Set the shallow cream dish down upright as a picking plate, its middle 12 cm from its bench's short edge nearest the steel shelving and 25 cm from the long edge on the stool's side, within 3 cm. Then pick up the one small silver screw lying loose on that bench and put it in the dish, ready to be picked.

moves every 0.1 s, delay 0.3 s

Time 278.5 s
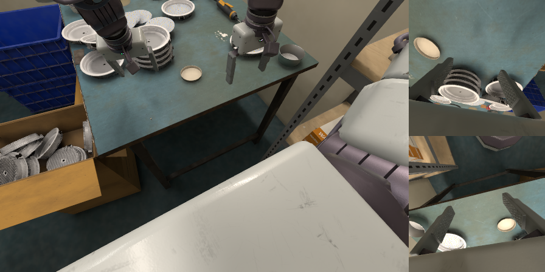C561 R530594355500600500412500453104e578496326 L453600367498593536401504485096e426514291

L545512525510508502500e531529515
L543516524509508502500e531534514
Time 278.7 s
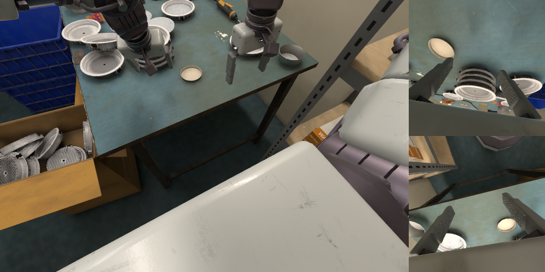C561 R530594355500600500412500453104e578496326 L464602374500590543400503492096e432517294

L535517520508506502500e524535510
L526517514506504501500e519534508
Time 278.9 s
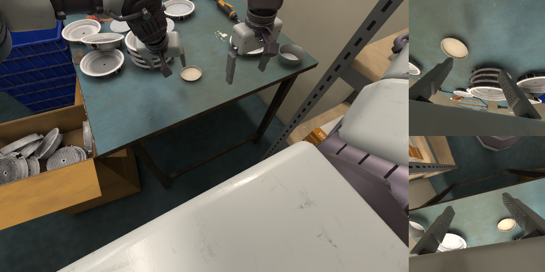C561 R530594355500600500412500453104e578495326 L474604379501587549400502498096e439523297

L516514508e513526504
L508510504502501500500e509518503
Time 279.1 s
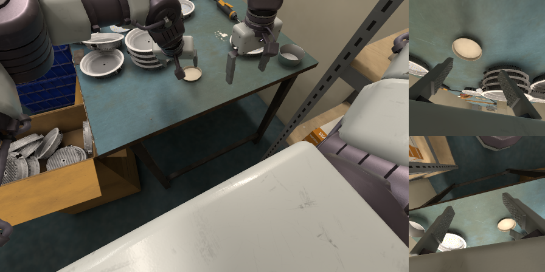C561 R530594355500600500412500453104e578496326 L482608384502584554400500503096e444530299

L503505501e505511502
hold
